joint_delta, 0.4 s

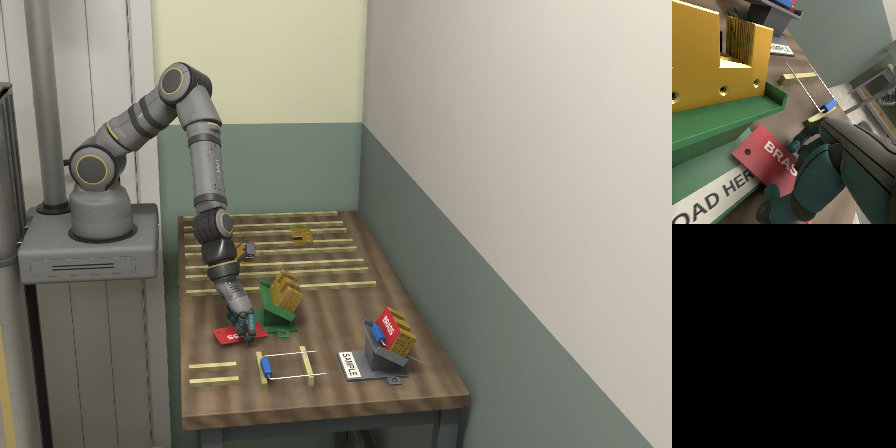R joints 10 43 -43 117 -91 -15 128, 337 -337 857, -1 14 -99, 34 -93 -14, 28, tips 13 12 91, 13 69 91, 5 37 57. Torso joints 590. Base. Camera 230 -1742 1626, 19 92 -36, 98 -19 3

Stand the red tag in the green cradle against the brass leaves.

R489470475523465493513485t500503499i500495499m500500499 B500500500
